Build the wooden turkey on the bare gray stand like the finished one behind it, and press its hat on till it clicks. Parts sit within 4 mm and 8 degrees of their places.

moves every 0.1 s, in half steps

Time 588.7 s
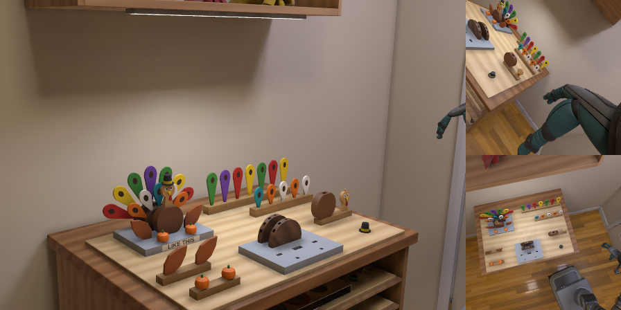C514 R661579631500600500423500564081t513490603i518589604m503590605e689555542

R499500502
B500502500
B501506499
B502512498
B503518497
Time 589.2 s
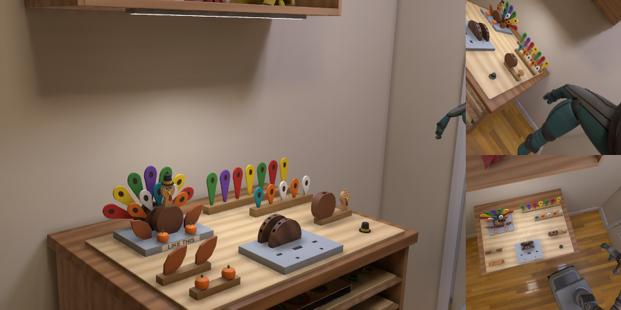C514 R659579629500600500423500564081t513490603i518589604m503590605e687555540

B504525497
B505531496
B506537495
B508542494
B509547493
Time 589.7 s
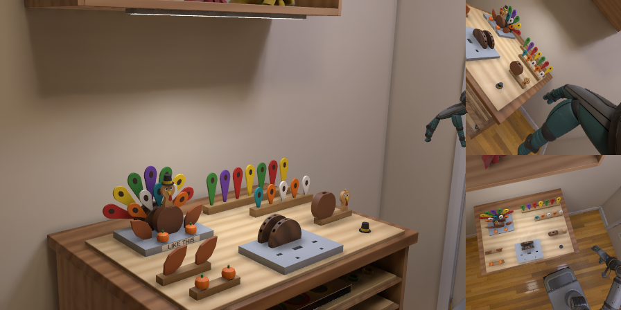C514 R646579617500600500424500565081t513490603i518589604m503590605e674555529

B509551492
B509556492
B510560492
B511564491
B512567490
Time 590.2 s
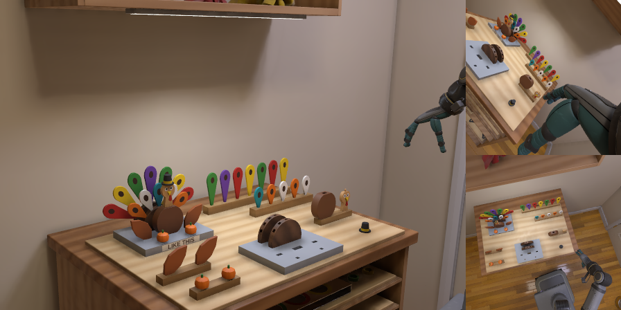C514 R627579601500600500426500567081t513490603i518589604m503590605e651555511

B512570490
B512572490
B513573489
B513575489
B513575489
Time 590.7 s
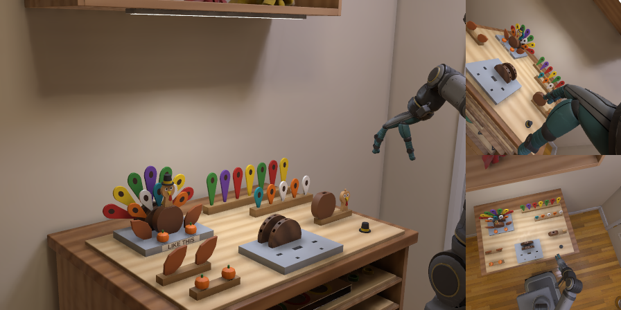C514 R600579579500600500429500570081t513490603i518589604m503590605e621555488

B513576489
B513575489
B513574490
B513572490
B513571490
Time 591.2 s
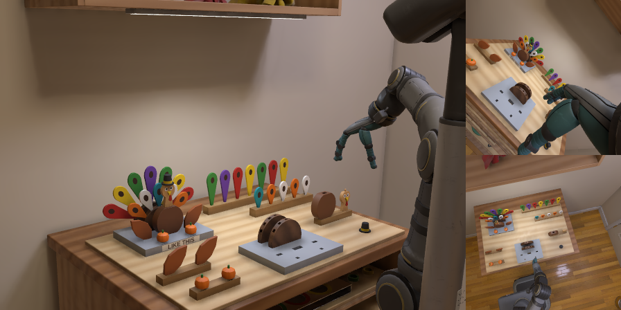C514 R569579555500600500432500573081t513490603i518589604m503590605e589555465

B512568490
B511565491
B510562491
B510558492
B509553492
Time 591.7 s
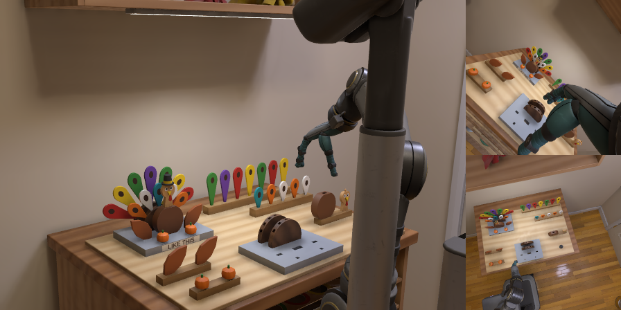C514 R544579537500600500434500575081t513490603i518589604m503590605e560555447

B508549493
B507544494
B507539495
B506533495
B505527496
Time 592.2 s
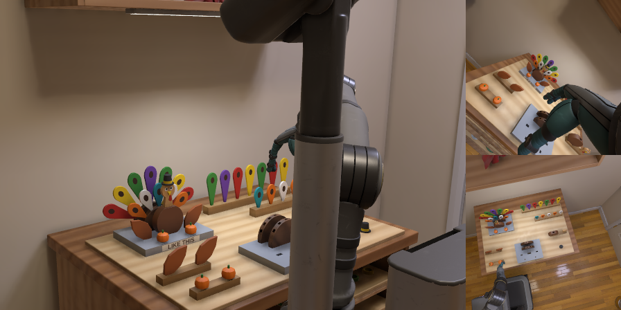C514 R529579527500600500436500577081t513490603i518589604m503590605e541555435

B504521497
B502515498
B501508498
hold
hold
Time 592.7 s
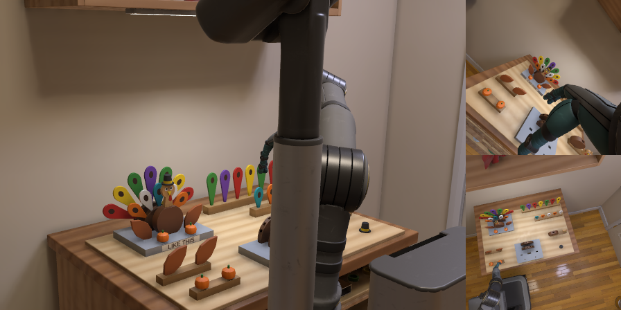C514 R524579524500600500436500577081t513490603i518589604m503590605e535555432

hold
hold
hold
Rm500497500
Ri498500500m500480498
Ri496500500m501457483
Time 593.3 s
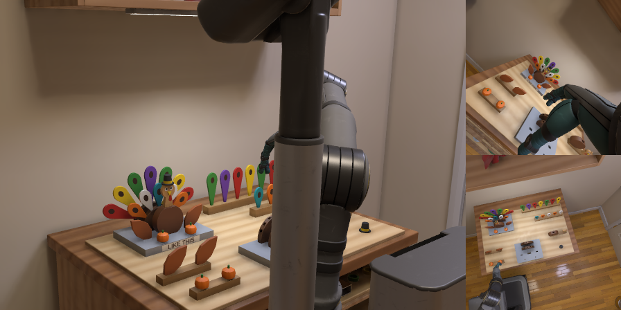C514 R524579524500600500436500577080t513490603i517589604m503576604e535555432

Ri496500500m502454463
Ri497500500m501471463
Rm501489477
hold
Rm500499495
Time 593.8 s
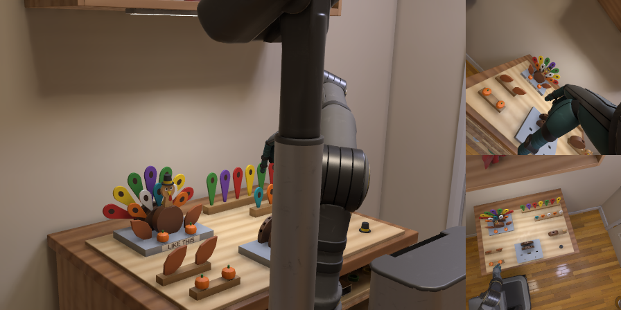C514 R524579524500600500436500577061t513490603i513589604m505537565e535555432

Rt500501500i500499500m500500497
R497490501t500507501i500494501
R491478500t500512501i500488501
R474482498t500515501i500485501
R456498493t500513500i500487500
